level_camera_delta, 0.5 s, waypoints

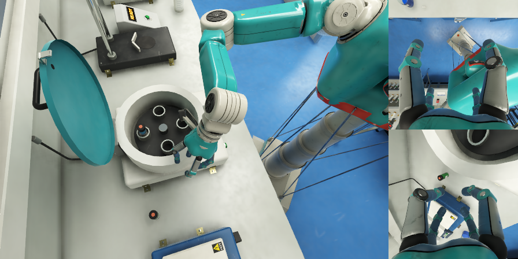R 8 544 160, -33 90 -30, 94 30 -15, 47, tips 0 -30 123, 30 0 123, 0 30 123, -30 0 123. L 488 190 161, 0 100 0, -87 0 49, 126, tips 0 73 123, 73 0 123, 0 -73 123, -73 0 123. Camera 791, 4 90 43, 100 -4 0

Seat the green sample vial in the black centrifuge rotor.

R418525407494492510501t500500500i500500500m500500500r500500500 L500500500
